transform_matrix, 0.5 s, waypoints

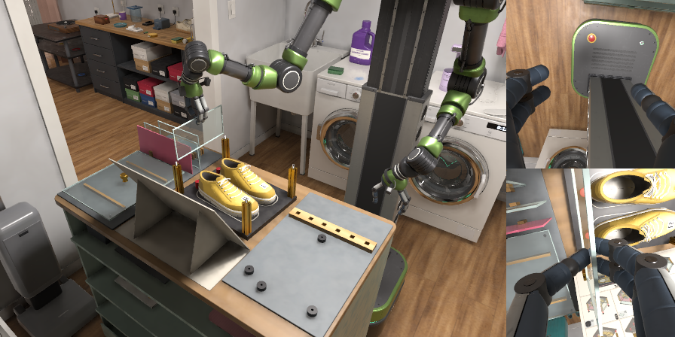R 524 -487 1137, -3 17 -98, 7 98 17, 0, tips 0 -7 145, 12 8 146, -12 8 146. L 186 140 827, 0 0 -100, 0 -100 0, 83, tips 0 51 145, 12 -49 147, -12 -50 146. Base. Camera 1411 400 1748, -67 -49 -55, -59 81 0
right matrix: -0.997 0.073 -0.033 0.524 0.066 0.983 0.171 -0.487 0.045 0.168 -0.985 1.137; gripper: 0.000; thumb: 0.000 -0.007 0.145; index: 0.012 0.008 0.146; middle: -0.012 0.008 0.146
left matrix: 1.000 0.000 -0.005 0.186 0.000 -1.000 0.004 0.140 -0.005 -0.004 -1.000 0.827; gripper: 0.083; thumb: 0.000 0.051 0.145; index: 0.012 -0.049 0.147; middle: -0.012 -0.050 0.146
base: 0.000 0.000 0.000

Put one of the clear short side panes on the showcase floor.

right matrix: -0.997 0.073 -0.033 0.522 0.067 0.983 0.171 -0.486 0.045 0.168 -0.985 1.121; thumb: 0.000 0.018 0.131; index: 0.012 -0.014 0.135; middle: -0.012 -0.013 0.135
left matrix: 1.000 0.000 -0.004 0.186 0.000 -1.000 0.004 0.140 -0.004 -0.004 -1.000 0.827; gripper: 0.084
